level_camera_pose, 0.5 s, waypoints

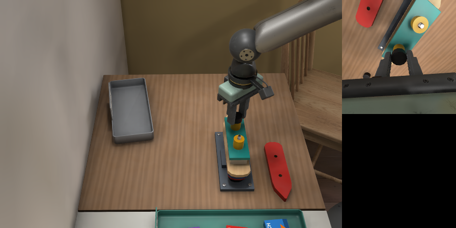R 160 781 808, 0 100 0, -79 0 -61, 30. Base. Camera 929, -1 69 72, 100 2 0
R540695452500600500421500439030 B500500500

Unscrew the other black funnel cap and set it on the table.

R540695452499600500527500404020
